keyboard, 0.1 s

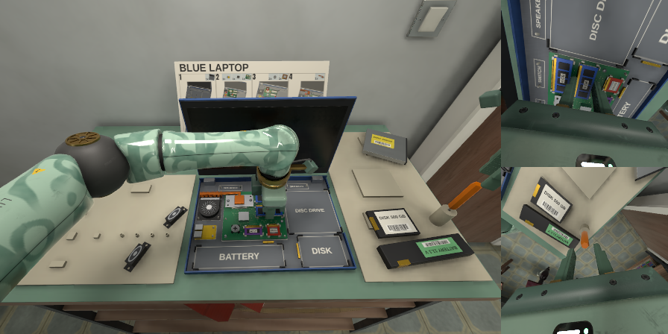R 468 327 278, 1 100 0, 54 0 84, 34. L 47 482 300, 0 100 0, 3 0 -100, 29. Base. Head -1 47. Camera 508, 0 73 68, 100 0 0

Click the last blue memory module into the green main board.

L> z15
